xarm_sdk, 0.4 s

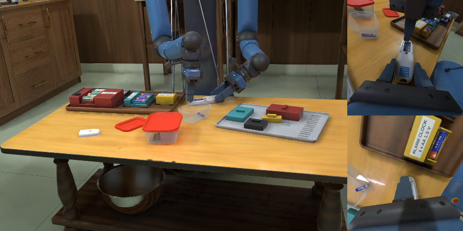R 450 -71 33, 2 -9 -100, -97 -26 0, 0. L 415 37 22, 22 -82 -53, -97 -26 0, 49. Base. Camera 1871 -58 505, -93 -5 -36, -3 100 -6
right.set_servo_cartesian([450.0, -70.8, 32.6, -180.0, -5.4, -75.2])
right.set_gripper_position(0)
left.set_servo_cartesian([415.4, 36.9, 21.8, -179.9, -57.9, -75.0])
left.set_gripper_position(444)
base.move(0.0, 0.0, 0.0)

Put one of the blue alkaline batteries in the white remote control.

right.set_servo_cartesian([451.3, -75.1, 45.7, -179.9, -5.1, -75.1])
left.set_servo_cartesian([415.5, 35.5, 21.4, -179.7, -58.1, -75.3])
left.set_gripper_position(356)
